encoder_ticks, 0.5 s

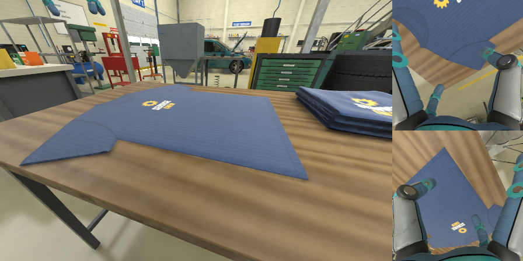R joints 113 25 -69 87 112 -97 -19, 375 34 273, -1 0 -100, -29 96 0, 83, tips 0 -52 123, 96 0 108, 0 45 123, -96 0 108. L joints 138 96 -126 100 -64 93 -52, 392 466 278, -1 0 -100, 29 -96 0, 84, tips 0 52 124, 96 0 108, 0 -45 124, -96 0 108. Torso joints 403. Base. Head 26 32. Camera 158 39 197, 77 37 -52, 44 -90 0
3331,2332,1264,3032,3319,949,1833,83,0,-52,123,96,0,108,0,45,123,-96,0,108,3623,3145,619,3190,1318,3102,1458,84,0,52,124,96,0,108,0,-45,124,-96,0,108,403,0,0,2048,2343,2407

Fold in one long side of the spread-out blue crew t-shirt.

3256,2339,1251,3050,3249,972,1614,63,0,-41,123,96,0,108,0,38,123,-96,0,108,3510,3178,657,3200,1271,3043,1621,65,0,42,124,95,0,109,0,-38,124,-95,0,109,402,0,0,2048,2342,2407
